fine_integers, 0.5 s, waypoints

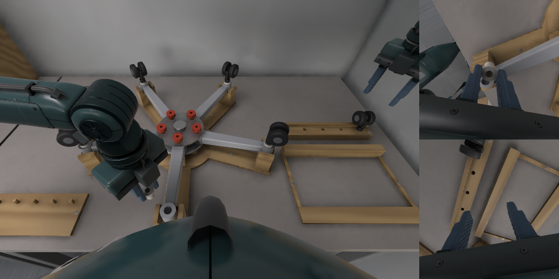R 532 -448 217, 0 0 -100, -82 -57 0, 54. L 293 129 157, 0 0 -100, 81 -59 0, 24. Base. Head 0 49. Camera 107 0 526, 65 0 -76, 0 -100 0
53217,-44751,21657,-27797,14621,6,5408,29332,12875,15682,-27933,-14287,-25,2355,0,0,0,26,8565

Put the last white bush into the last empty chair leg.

53172,-44775,21690,-27794,14619,11,5408,26904,9054,14308,-28070,-14043,107,1306,1,5,1,69,8566
